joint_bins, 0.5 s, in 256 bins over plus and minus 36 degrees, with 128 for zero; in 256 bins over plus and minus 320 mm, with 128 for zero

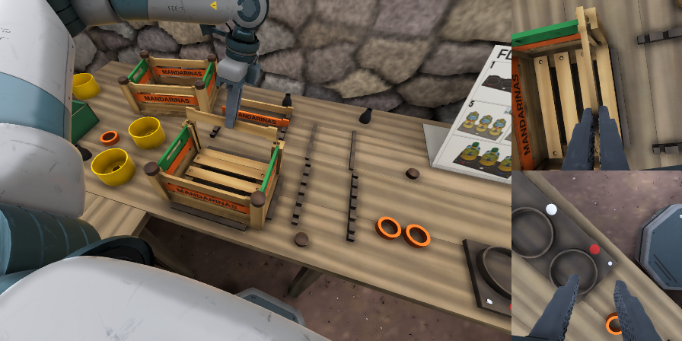R joints 99 84 -77 131 -75 105 9, 385 -440 217, 0 0 -100, -65 76 0, 46. L joints 106 46 -102 112 -74 98 -20, 509 270 170, -18 14 -97, 98 9 -17, 7. Torso joints 684. Base. Head 24 53. Camera 122 29 561, 54 24 -80, 40 -92 0

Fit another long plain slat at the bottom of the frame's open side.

128 128 128 128 128 128 128 91 123 128 127 127 125 125 129 0 128 128 128 128 128 128
